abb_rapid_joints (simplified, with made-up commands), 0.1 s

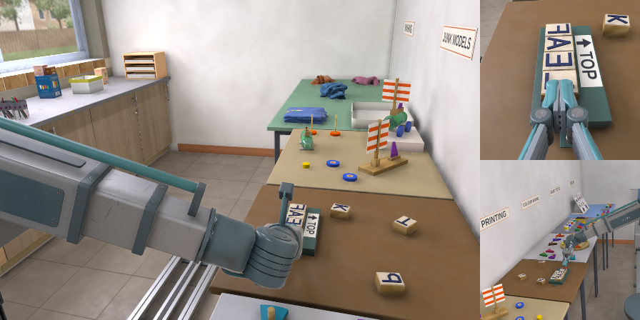R joints -14 68 66 55 73 -70 74, 573 337 735, 0 93 -38, 100 0 0, 0. Torso joints 550. Camera 664 -314 1152, -26 89 -36, 96 27 -4
MoveAbsJ [-13.6,67.9,65.7,55.2,73.3,-69.8,73.7], v10, fine, tool0;
g_MoveTo 0.0;
Set_torso [550.3];

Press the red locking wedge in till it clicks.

MoveAbsJ [-13.8,67.5,66.7,56.2,72.4,-69.2,73.8], v40, fine, tool0;
g_MoveTo 0.4;
